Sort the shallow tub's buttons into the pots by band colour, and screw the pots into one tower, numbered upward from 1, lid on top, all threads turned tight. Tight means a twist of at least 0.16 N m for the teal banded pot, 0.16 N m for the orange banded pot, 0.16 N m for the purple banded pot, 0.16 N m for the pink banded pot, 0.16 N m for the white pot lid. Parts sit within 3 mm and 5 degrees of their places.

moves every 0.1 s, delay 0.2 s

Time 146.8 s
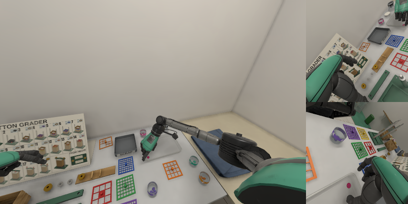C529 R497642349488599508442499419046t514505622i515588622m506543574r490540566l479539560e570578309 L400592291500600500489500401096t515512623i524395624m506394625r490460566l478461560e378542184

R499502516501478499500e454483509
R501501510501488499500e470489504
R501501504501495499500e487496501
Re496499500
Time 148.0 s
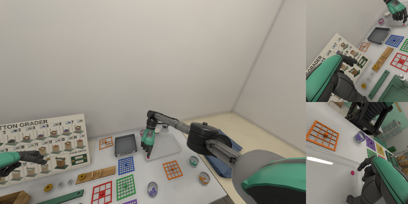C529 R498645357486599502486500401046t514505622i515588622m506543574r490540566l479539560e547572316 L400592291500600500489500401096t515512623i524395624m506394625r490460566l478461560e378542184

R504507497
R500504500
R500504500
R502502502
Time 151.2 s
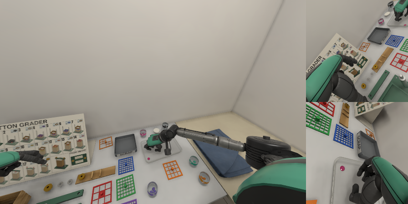C529 R504646357504599513403501525011t517528606i518565608m506543574r490540566l479539559e591574301 L400592291500600500489500401096t515512623i524395624m506394625r490460566l478461560e378542184

R499500500500506500500
R500500501
hold
hold
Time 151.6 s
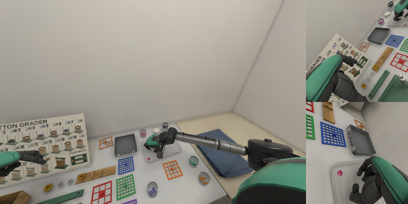C529 R503645357506599512411500545011t517529606i518565608m506543574r490540566l479539560e591575299 L400592291500600500489500401096t515512623i524395624m506394625r490460566l478461560e378542184

hold
R500499500
R500497500
R500495500
R500493500500497500500
R500493499500491500500
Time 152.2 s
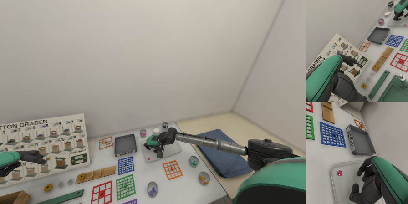C529 R503645357506599512411500545011t517529606i518565608m506543574r490540566l479539560e591575299 L400592291500600500489500401096t515512623i524395624m506394625r490460566l478461560e378542184

R500494498500484500500t500497500i499503499
R500497498500474500500t500492501i499508499
R500498499500466500500t498489502i498513501
R499499499500461500500t497485509i498516510
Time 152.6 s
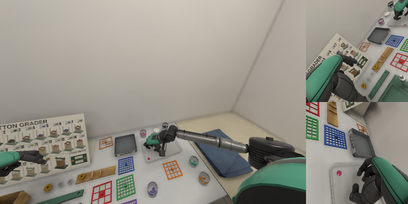C529 R503643356505599513406500535011t517528606i518566608m506543574r490540566l479539560e592573300 L400592291500600500489500401096t515512623i524395624m506394625r490460566l478461560e378542184

R499500499500459500500t498485514i499513514
R498500499500457501500t499488512
R499500499500457501500i500505506
R499500499500460500500t498498502
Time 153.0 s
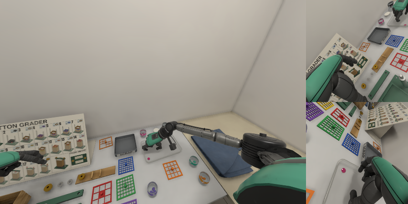C529 R502642356498599514401501484036t515513615i515584617m506543574r490540566l479539560e587573304 L400592291500600500489500401096t515512623i524395624m506394625r490460566l478461560e378542184

R499500499500465500500t500500501
R499500499500473500500t501499500
R500500499500481500500
R500500500501490499500t500499500
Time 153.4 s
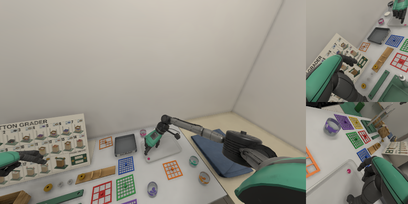C529 R502642355490599510425499434045t514506622i515589623m506543574r490540566l479539560e575575309 L400592291500600500489500401096t515512623i524395624m506394625r490460566l478461560e378542184

R500500500501496499500
Rt498500500
Rt500500499
Rt501500500
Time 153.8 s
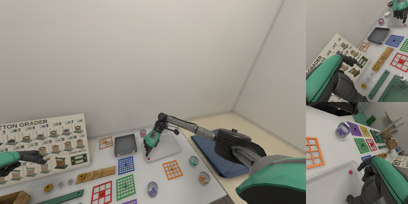C529 R501642355489599509438500422046t515505622i515589623m506543574r490540566l479539560e570575311 L400592291500600500489500401096t515512623i524395624m506394625r490460566l478461560e378542184

Rt501500500
R500501500
R501506499
R501512499
R500515499
R500514499
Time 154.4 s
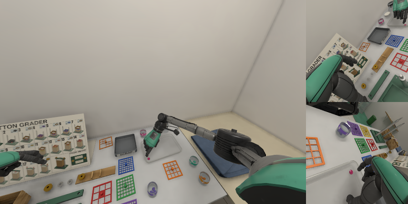C529 R501643355489599509438500422045t515506621i515589623m506543574r490540566l479539560e570576311 L400592291500600500489500401096t515512623i524395624m506394625r490460566l478461560e378542184

R500510499
R500506499
R500503500
R502502500
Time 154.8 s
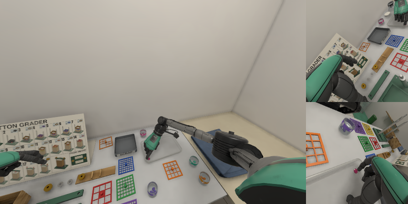C529 R502649354489599509438500422045t515506621i515589623m506543574r490540566l479539560e568578310 L400592291500600500489500401096t515512623i524395624m506394625r490460566l478461560e378542184

R506501502
R509501503
R512501504i500498499e505496501
R513500504
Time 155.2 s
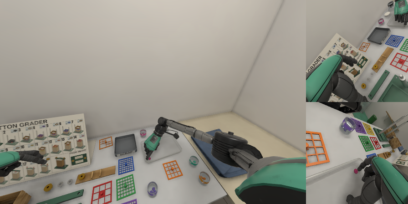C529 R502650355489599509438500422046t515506621i515590623m506543574r490540566l479539560e568578310 L400592291500600500489500401096t515512623i524395624m506394625r490460566l478461560e378542185

R513500504500500500500t502499500
R510499503t500499500
R507496502t502499500
R504492502t500502498i500497496
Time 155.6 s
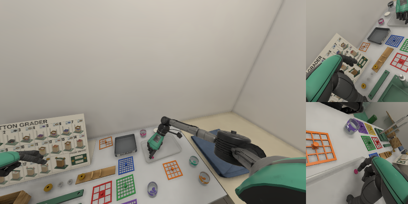C529 R507650356489599509438500422045t515506621i515588622m506543574r490540566l479539560e570577310 L400592291500600500489500401096t515512623i524395624m506394625r490460566l478461560e378542184

R501491501t500507492i501492488
R500493500t500513485i501489486
R499496498500504500500t500511487i501490490
R498497496500510500500t501510492i502490496
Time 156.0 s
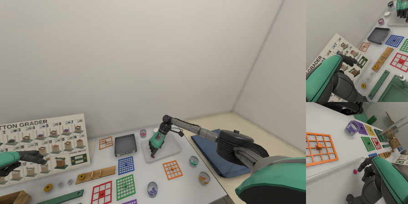C529 R509648357489599509438500422040t516508619i515583617m506543574r490540566l479539560e572576310 L400592291500600500489500401096t515512623i524395624m506394625r490460566l478461560e378542184

R496499493500519500500t501508498i501495500
R495498491500526500500t501509500i500495500
R494498489500530500500t501507500i500495500
R494498488500531501500t499496499i500498499e530493487
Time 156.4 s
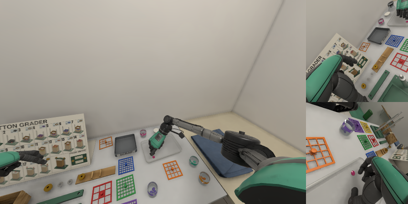C529 R508646355491599510428500431021t517521606i517571608m506543574r490540566l479539560e577576308 L400592291500600500489500401096t515512623i524395624m506394625r490460566l478461560e378542184

R495498490500526501500t500497499i501496499m500500497r500500497l500500498
R497499493499518501500t500499500i500498500m500500501r501500500l500499500
R498499497499509501500m500500501r500500501
R499500499500503500500t501504501l500500501
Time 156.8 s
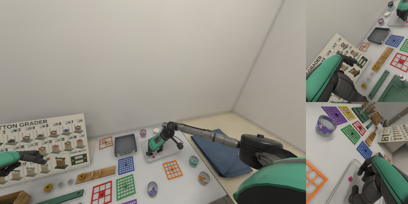C529 R506646351495599513406500465017t517523606i517567607m506543573r490540566l479539559e588574303 L400592291500600500489500401096t515512623i524395624m506394625r490460566l478461560e378542185

Rt500501500i500498500r499500500
R500500500t500502499i500497499m500500497r500500497l500501498
Rt500500499i500499500m500501500r500500499l501500500
Rt500502500i500501500m500500501r500500501
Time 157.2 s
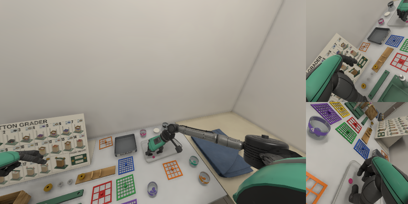C529 R506646351496599513404500473013t517526607i517565608m506543574r490540566l479539560e590573302 L400592291500600500489500401096t515512623i524395624m506394625r490460566l478461560e378542184

R500501500m500500502l500500501
R498507501r500500501
R497513501
R497516501
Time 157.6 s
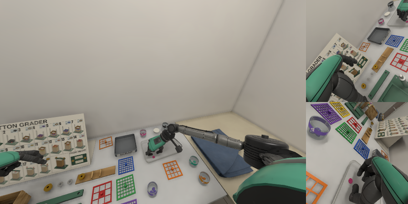C529 R506646351496599513404500473011t517528606i518565607m506543574r490540566l479539559e590573302 L400592291500600500489500401096t515512623i524395624m506394625r490460566l478461560e378542184

R499516500
R500513500
R501509500
R500505500
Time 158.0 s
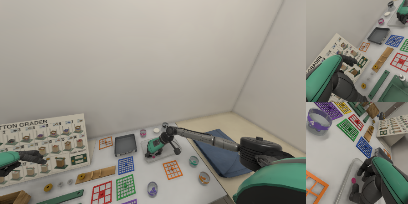C529 R505652351496599513404500473011t517529606i518565607m506543574r490540566l478539559e587576302 L400592291500600500489500401096t515512623i524395624m506394625r490460566l478461560e378542184

R500503500t500503500i500498500
Rt500505500i500496501
hold
Ri500496501
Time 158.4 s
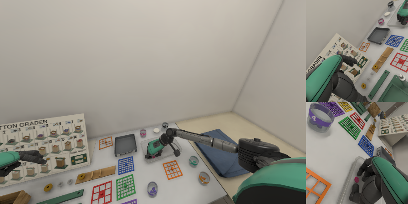C529 R505654351496599513404500473010t517529606i518565607m506543574r490540566l478539559e586577302 L400592291500600500489500401096t515512623i524395624m506394625r490460566l478461560e378542185

Ri500496501
Ri500496501
Rt500499499i500499500m500500499r500500499
Rt501500498m500500497r500500497l501500498
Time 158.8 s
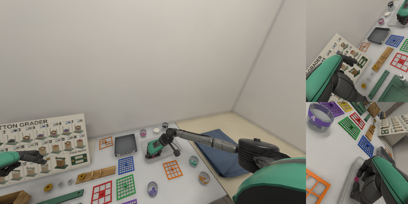C529 R504654351496599513404499473004t517533606i518561607m506543574r490540566l478539559e586577302 L400592291500600500489500401096t515512623i524395624m506394625r490460566l478461560e378542185

Rt501503498i501498499
R501499500t500503500m500500497r500500497l501500497
R501495499t500502500i500497500m500500497r500500497
R501490500m500500497l500500498
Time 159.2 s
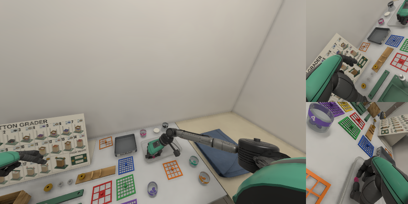C529 R504654351496599513404499473004t518533605i518560607m506544572r490540564l479539558e586578302 L400592291500600500489500401096t515512623i524395624m506394625r490460566l478461560e378542185

R501486500t500502499m500500497r500501498l500501498
R500484500i500498499r500501498
R500485500
R500490500i500497499r500501499
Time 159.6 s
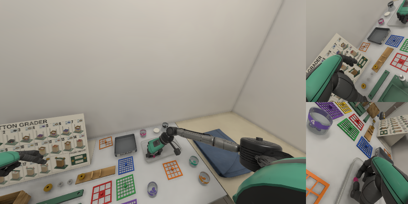C529 R505651351496599513404500473002t518534606i518558608m506544569r490540561l479540555e587576302 L400592291500600500489500401096t515512623i524395624m506394625r490460566l478461560e378542184

R500496500
R500499500
hold
R500499501500501500500
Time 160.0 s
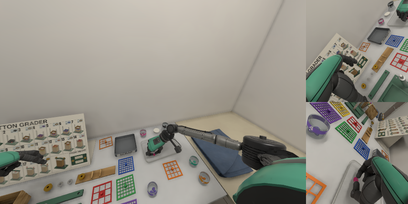C529 R505646351496599513404500473002t517534606i518558608m506544568r490541560l479540554e589574302 L400592291500600500489500401096t515512623i524395624m506394625r490460566l478461560e378542184

R498498504500502500500
R495495510500505500500
R489493522500510500500
R484492535500515500500
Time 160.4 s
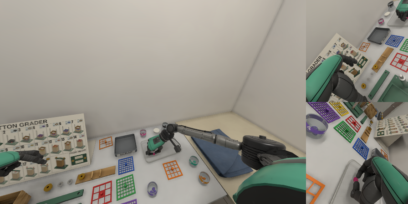C529 R504646352496599513403500475002t517534606i518558608m506543567r490541560l479540554e588574302 L400592291500600500489500401096t515512623i524395624m506394625r490460566l478461560e378542184

R478492548500520500500e471500516
R474493556501524500500
R472494559501526500500
R473496557501526499500
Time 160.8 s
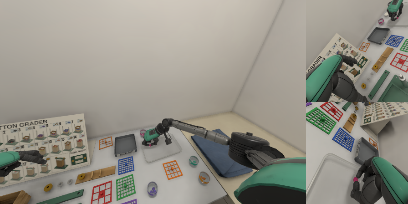C529 R497643368499599513400499498002t517534606i518558608m506543567r490541560l479540554e580575307 L400592291500600500489500401096t515512623i524395624m506394625r490460566l478461560e378542184

R478497549501522499500
R483498538501517500500
R490499524502511500500
R495500513502506500500
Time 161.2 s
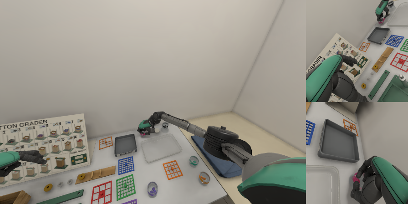C529 R488642389504599512405500530002t517534606i518558608m506543567r490541560l479540554e561575313 L400592291500600500489500401096t515512623i524395624m506394625r490460566l478461560e378542184

R499501505
hold
hold
hold
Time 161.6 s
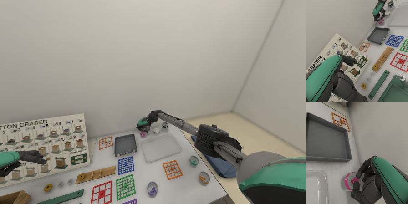C529 R486642394505599513407500538002t517534606i518558608m506543567r490541560l479540554e553574315 L400592291500600500489500401096t515512623i524395624m506394625r490460566l478461560e378542184

Rt500502500
Rt500501500i500499500
Rt500499500i500501500
Rt500499500i500502500
Rt500497500i500503500
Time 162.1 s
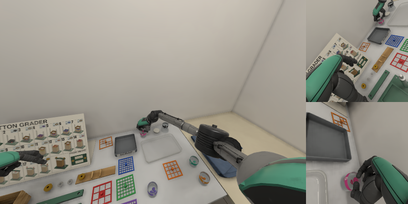C529 R486642394505599513407500538002t517534606i518558608m506543567r490541560l479540554e553574315 L400592291500600500489500401096t515512623i524395624m506394625r490460566l478461560e378542184

Rt500494501i499507500m500500503r500500502l500500502
Rt500496501m500500505r500499504
Rt500497500m500500505r500499505l500500503
R500499500m500500504r500499503
